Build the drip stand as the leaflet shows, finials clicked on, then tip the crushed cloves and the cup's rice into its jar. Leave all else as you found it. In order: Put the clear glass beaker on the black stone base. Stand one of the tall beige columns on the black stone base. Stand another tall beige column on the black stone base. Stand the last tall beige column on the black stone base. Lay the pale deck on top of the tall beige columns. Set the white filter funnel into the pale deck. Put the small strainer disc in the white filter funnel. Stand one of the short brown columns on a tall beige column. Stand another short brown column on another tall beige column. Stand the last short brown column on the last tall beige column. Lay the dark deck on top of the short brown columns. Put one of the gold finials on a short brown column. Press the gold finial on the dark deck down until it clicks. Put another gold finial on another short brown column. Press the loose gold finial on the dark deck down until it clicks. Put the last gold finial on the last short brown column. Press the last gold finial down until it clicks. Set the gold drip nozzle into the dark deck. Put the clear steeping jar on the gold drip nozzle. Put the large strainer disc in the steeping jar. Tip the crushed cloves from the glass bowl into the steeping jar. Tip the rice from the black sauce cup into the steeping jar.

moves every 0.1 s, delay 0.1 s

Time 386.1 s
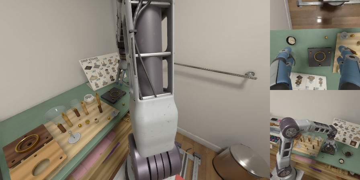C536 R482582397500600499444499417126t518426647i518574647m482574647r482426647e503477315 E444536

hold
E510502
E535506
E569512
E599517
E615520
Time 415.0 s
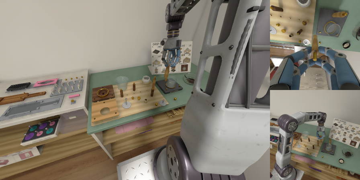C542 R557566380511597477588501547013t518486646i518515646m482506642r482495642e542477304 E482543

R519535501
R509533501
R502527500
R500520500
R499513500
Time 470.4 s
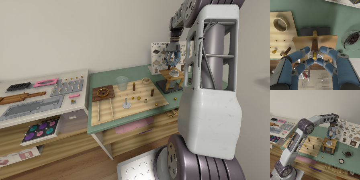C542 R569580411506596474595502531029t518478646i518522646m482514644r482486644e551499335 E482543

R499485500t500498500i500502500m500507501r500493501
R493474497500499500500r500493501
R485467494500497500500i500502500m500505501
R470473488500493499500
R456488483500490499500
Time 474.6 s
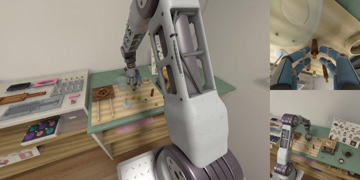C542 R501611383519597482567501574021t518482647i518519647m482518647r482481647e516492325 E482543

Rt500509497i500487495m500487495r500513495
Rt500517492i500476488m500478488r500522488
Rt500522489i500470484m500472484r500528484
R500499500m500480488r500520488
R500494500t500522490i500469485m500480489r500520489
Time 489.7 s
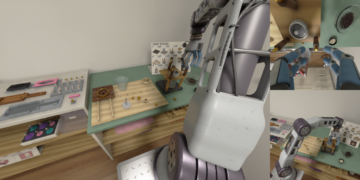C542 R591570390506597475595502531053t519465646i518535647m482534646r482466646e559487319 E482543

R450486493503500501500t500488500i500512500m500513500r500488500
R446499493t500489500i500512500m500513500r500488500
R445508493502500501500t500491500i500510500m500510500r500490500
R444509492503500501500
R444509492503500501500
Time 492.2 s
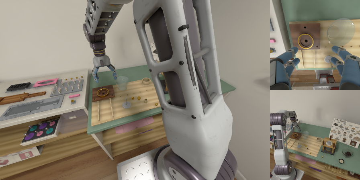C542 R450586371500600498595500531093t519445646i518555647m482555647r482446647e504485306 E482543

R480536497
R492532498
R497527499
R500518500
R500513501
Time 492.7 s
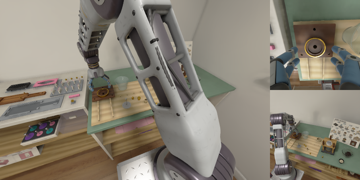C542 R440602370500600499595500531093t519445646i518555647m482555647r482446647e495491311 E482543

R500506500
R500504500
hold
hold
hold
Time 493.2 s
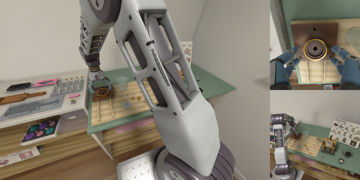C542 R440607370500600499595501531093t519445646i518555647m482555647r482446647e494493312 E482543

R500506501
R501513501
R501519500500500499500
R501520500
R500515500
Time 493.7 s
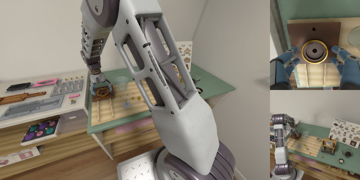C542 R440612370500600499595500531093t519445646i518555647m482555647r482446647e492494313 E482543

R500508500
hold
R500501500
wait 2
R500500500t500508500i500497500m500497500r500504500
R500501500t500512500i500494500m500493500r500507500
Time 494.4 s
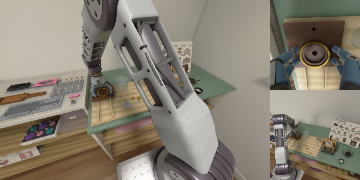C542 R440616370500600500595500531093t519445646i518555647m482555647r482446647e491496315 E482543

Rt500514500i500490500m500490500r500510500
R500501500t500508500i500489500m500488500r500511500
Rt500493500i500499500m500499500r500501500
Rt500503500i500486499m500485499r500515499
Rt500522496i500464492m500463492r500536492
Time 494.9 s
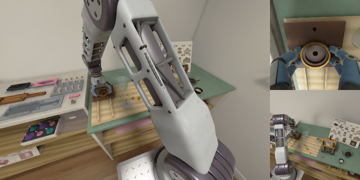C542 R440616370500600500595500531074t519456647i518546647m482546647r482455647e491496315 E482543

Rt500539490i500444480m500444480r500556479
R500499500t500537490i500447480m500446479r500556478
R500493500
R500485500t499534491i500450481m500449481r500554480
R502473501t499532492i500451483m500451483r500551482
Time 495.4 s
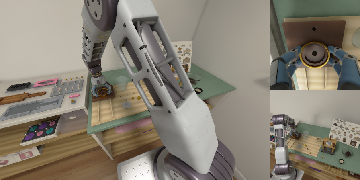C542 R440615370500600499595500531068t519458646i518541646m482542646r482457646e491496315 E482543

R505462501t499531493i500453484m500452484r500550483
R513454503t499530493i500454485m500453484
R522453504m500454485r500549484
R532458506t499529494
R540465508
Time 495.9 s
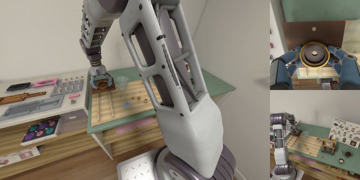C542 R445596371500600500595500531068t519458646i518542646m482542646r482457646e499488308 E482543

R547474510
R550480510
R551484510
R552485509i500455486
R552486510
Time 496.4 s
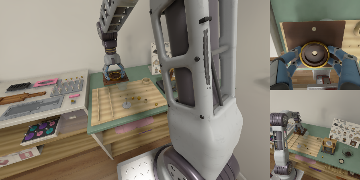C542 R469582376500600499595500531068t519458646i518541646m482542646r482457646e514480303 E482543

R552486510
R552486510
R552485510
R552485510
R552485510
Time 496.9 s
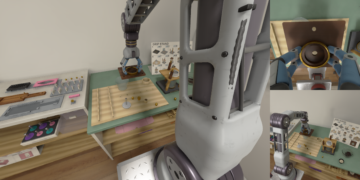C542 R497575381500600499595501531068t519458646i518542646m482542646r482457646e526476300 E482543

R552485510
R552485510
R552486510
R552486511
R552485510
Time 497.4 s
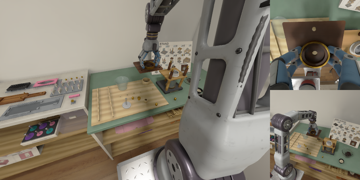C542 R525568387499600500595501531068t519458646i518542646m482542646r482457646e536474298 E482543

R552486510
R552486510
R551486510
R551485510500499499500
R550486510
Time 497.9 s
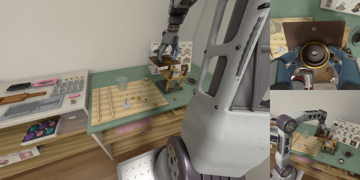C542 R552560392499600500595501531068t519458646i518541646m482542646r482457646e544476301 E482543

R544489509500500500500i501455486m501454485r501548484
R536493507
R523503504
R512510502i501455486m501454485r501548484
R504513501i501455486m501454485r501548484
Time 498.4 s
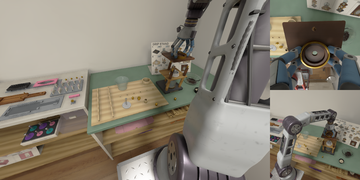C542 R573556397499600500595501532068t519458646i518541646m482542646r482457646e551478306 E482543

R501510501i501455486m501454485r501548484
R500505500i501455486m501454485r501548484
R500502500i501455486m501454485r501548484
Ri501455486m501454485r501548484
Ri502455486m501454485r501548484
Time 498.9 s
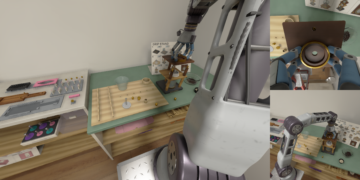C542 R574561397499600500595501532068t519458646i518541646m482542646r482457646e552479307 E482543

Ri502455486m502454485r502548484
Ri502455486m502454485r502548484
R500501500i502455486m502454485r502548484
R500504500i502455486m502454485r502548484
R500509500500499500500i502455486m502454485r502548484
R500514501i502455486m502454485r502548484
R500517501i502455486m502454485r502548484
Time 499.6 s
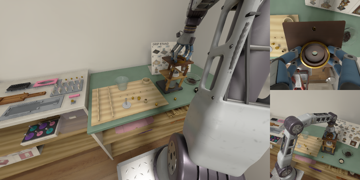C542 R574564397499600499595501532068t519458646i518541646m482542646r482457646e552479308 E482543

R500515501i502455486m502454485r502548484
R500512500i502455486m502454485r502548484
R500510500i502455486m502454485r502548484
R500510500i502455486m502454485r502548484
R500509500i502455486m502454485r502548484
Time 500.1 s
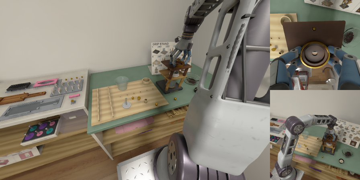C542 R574571397499600500595501532068t519458646i518541646m482542646r482457646e552480310 E482543

R499507500i502455486m502454485r502548484
R500503500i502455486m502454485r502548484
R500501500i502455486m502454485r502548484
Ri502455486m502454485r502548484
Ri502455486m502454485r502548484
Rt499522497i502465492m502464492r502538491
Rt500508500i501488499m501487499r501513499
R500500500t500499500i500500501m500500501r500500501
Ri500501500m500501500r500499500
hold
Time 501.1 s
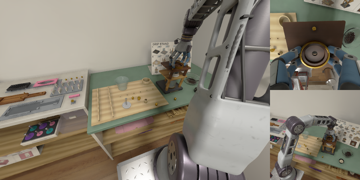C542 R574573397500600500595501532071t519456646i518543647m482543647r482455647e552481310 E482543

Rt500500499i500500499m500500499r500500499
Rt500498500i500502500m500502500r500498500
Rt500494500i500507500m500506500r500494500
Rt499489500i500511500m500511500r500490500
R500497500t499492500i500508500m500508500r500493500
R500492500t499496500r500497500
R500488500m500501500
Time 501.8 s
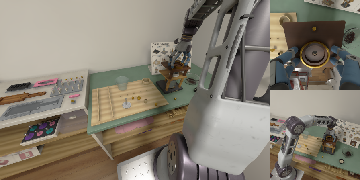C542 R574572397499600500595501532092t519445646i518553647m482554647r482446646e552481310 E482543

R500487500t500501500
R500491500
hold
hold
R500499500
R500494500500502500500t500504500i500496500m500496500r500504500
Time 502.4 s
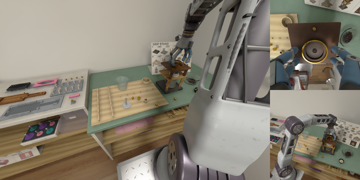C542 R574568397499600500595501532091t519446646i518554647m482554647r482446647e552480309 E482543

R500487499499504500500t500507500i500493500m500493500r500508500
R500480495497509501500t500510500i500490500m500489500r500511500
R499477488495514501500t500509500i500488500m500488500r500512500
R499485478494516501500t500507500i500488500m500488500r500512500
R498499469494517501500t500505500i500488500m500488500r500512500
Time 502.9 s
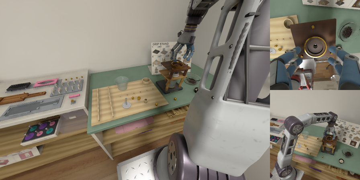C542 R574561395498600496598502520073t519456646i518545647m482544647r482456646e552479308 E482543

R498512460494518501500t500505500i500488500m500488500r500512500
R498519455494518502500t500506500i500488500m500488500r500512500
R499524455493518502500t500509500i500489500m500489500r500510500
R499527459493517501500t500510500i500495500m500495500r500505500
R499532466494517501500t500511500i500496500m500496500r500504500
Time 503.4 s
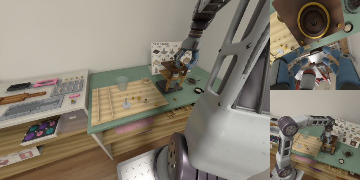C542 R573565376493599487599505491050t519463646i518529647m482529647r482471647e551475297 E482543

R499536473494518501500t500503499i500493498m500493498r500507498
R499541481493518502500t500514496i500474491m500475491r500525491
R500545488493518502500t500501500i500499500m500500501r500500501
R500549494494517501500t500502501i500506502m500506502r500494502
R500549498495517501500
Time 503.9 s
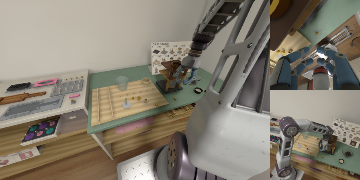C542 R572586361484596478590504456014t519480644i518510642m482510642r482490642e554476300 E482543

R501544500495515501500i500507502r500494501
R501537501496512501500
R500529501497508500500
R500522500498506500500
R500514500
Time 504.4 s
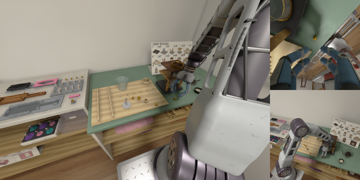C542 R572608360477594474576501435031t519476646i518523647m482523647r482477646e561484313 E482543

R500509500
R500505500
R500503500
hold
hold
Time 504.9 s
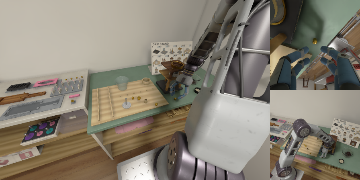C542 R572613360477594474574500433031t519476646i518523647m482523647r482477646e562486316 E482543

hold
R500506500
R500512499
R500518499
R500520499
R500516500
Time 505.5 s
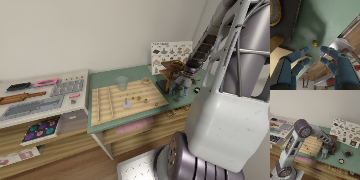C542 R572617360477594474574500433031t519476646i518523647m482523647r482477646e563487318 E482543

R500507500
R500502501501500500500
hold
R501500500
hold
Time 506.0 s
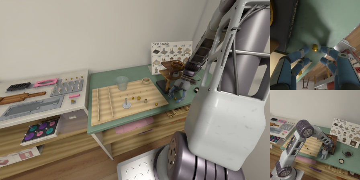C542 R572621360477594475574501433031t519476646i518523647m482523647r482477646e564489321 E482543

hold
hold
R499501500t500502500i500496500m500497500r500503500
Rt500506500i500493500m500493500r500506500
R500501500t500509500i500489500m500490500r500510500
Rt500511500i500494500m500489500r500510500
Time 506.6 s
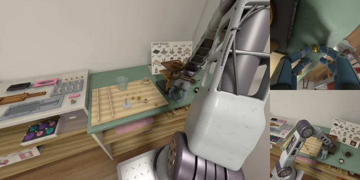C542 R572622360477594475574501433023t519480646i518519647m482520647r482480646e564489321 E482543

Rt500504501i500494500m500495500r500505500
Rt500499500i500498499
Rt500503498i500489496m500494497r500506497
Rt500510495i500483493m500487494r500513494
R500499500t500515493i500480490m500482491r500518491
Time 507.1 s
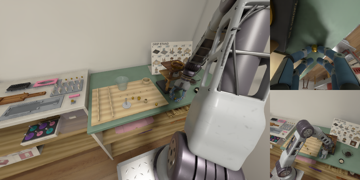C542 R572622360477594475574501433013t519484647i518513647m482510645r482489645e564489321 E482543

R500494500i500481492m500487494r500513494
R500486500m500488495
R500475500i500481492m500489495r500511495
R500464500t500514495
R500454500
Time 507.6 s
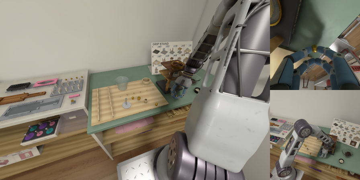C542 R572614360477594475574501433011t519486646i518513646m482505644r482494643e563487318 E482543

R500448500
R500445499
R500444501
R500445504
R499447509
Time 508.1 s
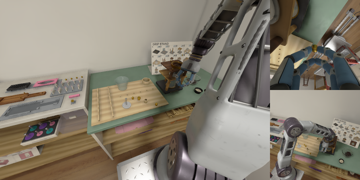C542 R572586360477594475575501433011t519486646i518513647m482505644r482494643e557478303 E482543

R498451519499498500500
R497455529499497500500
R495465540500496500500
R494474547500495501500
R494485553500495501500
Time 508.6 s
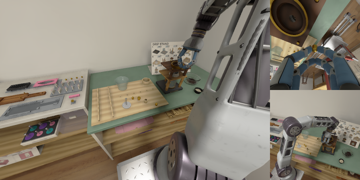C542 R571562375478594474578501437011t519486646i518513647m482505644r482494643e555477303 E482543

R494491555500495500500
R493494555500495500500
R493495553500495500500
R495497547500496500500
R496500538501497500500
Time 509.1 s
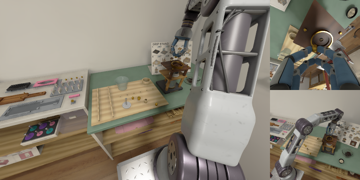C542 R567557402481594472583500445011t519486646i518513647m482505644r482494643e557491326 E482543

R497507524501498500500
R498513512
R500514504
R500510501
R500506500
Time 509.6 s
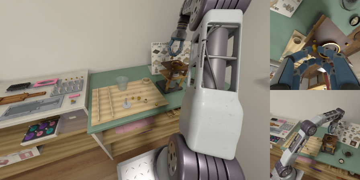C542 R566562411481594471585501447011t519486646i518513647m482505644r482494643e557501337 E482543

hold
R500501500
hold
hold
R500505500
R500510499499499500500
